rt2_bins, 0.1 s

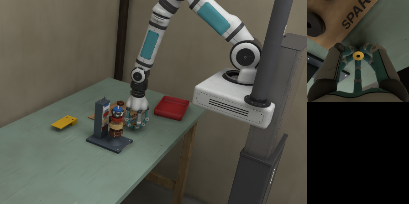R 468 96 25, 0 -1 -100, -99 12 0, 26, tips 0 -20 146, 20 -6 146, 13 17 146, -12 17 146, -19 -6 146. Camera -269 1315 789, 43 -80 -41, -85 -52 12

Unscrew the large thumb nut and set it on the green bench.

0 128 128 125 128 128 128 237 128 128 128 128 128 128 128 128 128 128 128 128 128 128 128
